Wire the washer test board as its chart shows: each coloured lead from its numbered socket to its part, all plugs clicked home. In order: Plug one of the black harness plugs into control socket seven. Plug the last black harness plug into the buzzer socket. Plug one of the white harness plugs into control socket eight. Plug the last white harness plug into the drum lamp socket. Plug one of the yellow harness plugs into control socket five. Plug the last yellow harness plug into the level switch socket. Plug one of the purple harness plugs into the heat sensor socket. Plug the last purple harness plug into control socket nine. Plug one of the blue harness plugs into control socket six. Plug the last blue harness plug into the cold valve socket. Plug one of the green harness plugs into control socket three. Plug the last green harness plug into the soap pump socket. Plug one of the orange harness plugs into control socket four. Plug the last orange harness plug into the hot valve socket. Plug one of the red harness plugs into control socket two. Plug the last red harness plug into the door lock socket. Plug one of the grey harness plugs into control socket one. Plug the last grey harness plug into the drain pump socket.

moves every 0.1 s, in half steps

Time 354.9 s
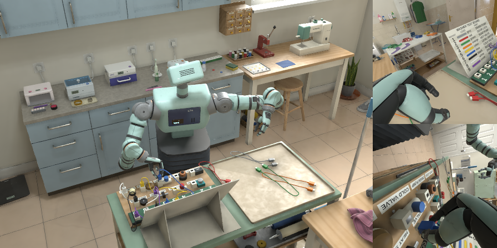C533 R457808602527585456590493543007t513525605i513551606m506537555e406826651 L582769637451587492484500599016t512480605i513441605m505463562e621773722

R491494501537494496500
R491494501537494496500
R492496503534494497500
R495496502520496498500
hold
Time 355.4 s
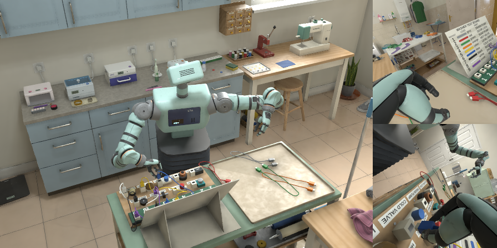C533 R455808602531593482588479543007t513525605i513551606m506537555e398818647 L582769637451587492484500599016t512480605i513441605m505463562e621773722

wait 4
R500498504
hold
R499498502
hold
hold
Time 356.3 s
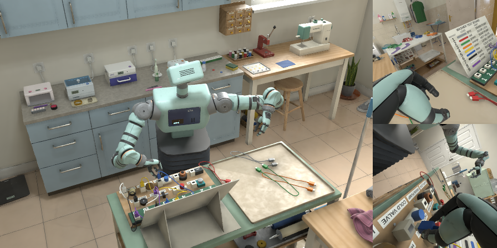C533 R456808602531593481588480543007t513525605i513551606m506537555e398818647 L582769637451587492484500599016t512480605i513441605m505463562e621773722

R497506503506500501500
R497514503512500498500
R499512502
R499506502
R496502500
